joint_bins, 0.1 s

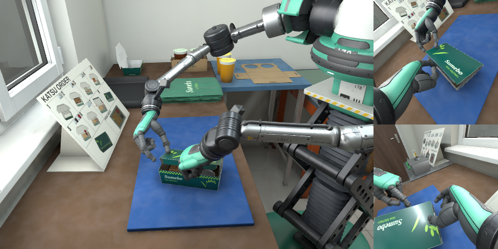R joints 65 50 -79 64 138 -41 -22, 589 -207 99, -17 68 -71, 97 25 1, 25, tips 15 19 125, 15 75 126, 6 44 74, -10 40 66, -21 39 60. L joints 67 14 -72 63 82 -58 -16, 536 -63 89, -23 -5 -97, -50 86 7, 0, tips 33 -78 95, 29 -109 121, 6 -40 64, -9 -37 59, -22 -38 55. Torso joints 283. Base. Camera 861 429 568, -44 -76 -48, -86 51 -3

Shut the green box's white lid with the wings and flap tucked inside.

128 127 128 127 128 128 127 63 128 128 128 128 128 128 128 128 128 128 128 128 128 128 128 127 126 130 122 133 127 122 0 128 128 128 128 128 128 128 128 128 128 128 128 128 128 128 128 128 128 128
